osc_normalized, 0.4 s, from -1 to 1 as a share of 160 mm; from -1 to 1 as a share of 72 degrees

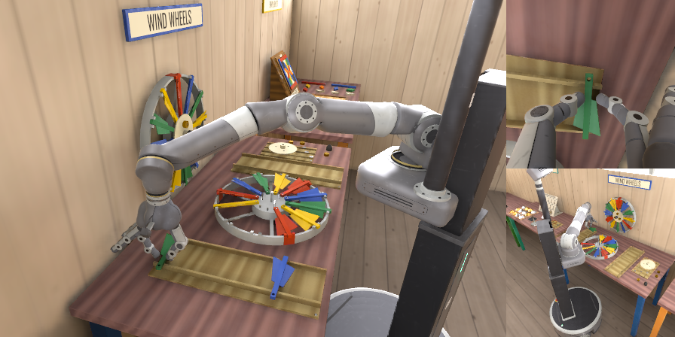R 432 680 850, 3 2 -100, 82 57 4, 19, tips 0 -22 175, 30 125 157, 0 20 178, -30 125 157. Base. Camera -291 1059 1520, 63 -63 -46, -70 -71 2

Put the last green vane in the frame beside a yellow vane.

[-0.008, -0.004, -0.036, 0.042, -0.055, 0.000, 0.75, 0.000, 0.000, 0.000, 0.000, 0.000, 0.000, 0.000, 0.000, 0.000, 0.000, 0.000, 0.000, 0.000, 0.000, 0.000]
